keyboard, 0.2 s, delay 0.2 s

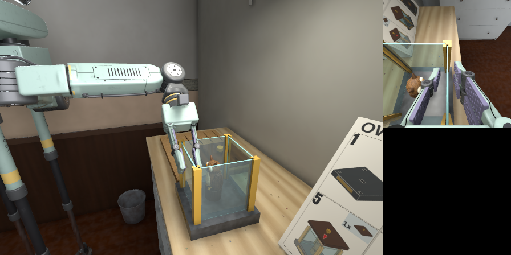R -9 229 380, 20 68 -70, -96 0 -28, 26. Base. Camera 378, 0 35 94, 100 1 0

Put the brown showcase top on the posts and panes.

> r7 x1
